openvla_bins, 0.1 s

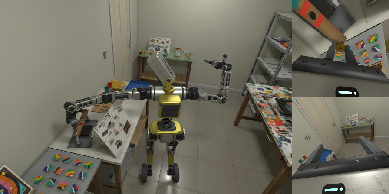R 624 -348 1651, -36 -44 82, 93 -5 37, 110. L -545 244 1327, -3 83 55, 55 48 -69, 28. Base. Camera 1929, 3 -83 -55

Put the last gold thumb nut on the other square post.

128 128 128 128 128 128 255 128 134 131 128 128 128 43 128 128 128
